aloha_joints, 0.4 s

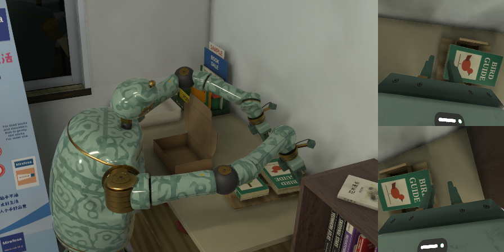R joints 109 4 -76 44 -140 95 1, 762 -54 916, 41 9 -91, 19 -98 -1, 33. L joints 136 25 -127 75 -97 70 35, 723 211 920, 42 5 -91, 15 -99 1, 33. Torso joints 162. Base. Camera 152 -1435 1877, 13 88 -46, 99 -14 2
[2.379, 0.435, -2.215, 1.302, -1.697, 1.214, 0.605, 0.30, 1.909, 0.061, -1.318, 0.775, -2.438, 1.659, 0.012, 0.30, 0.162, 0.000, 0.000, 0.000]

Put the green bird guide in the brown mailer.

[2.363, 0.441, -2.218, 1.310, -1.707, 1.196, 0.621, 0.30, 1.891, 0.061, -1.319, 0.776, -2.441, 1.641, 0.021, 0.30, 0.162, 0.000, 0.000, 0.000]
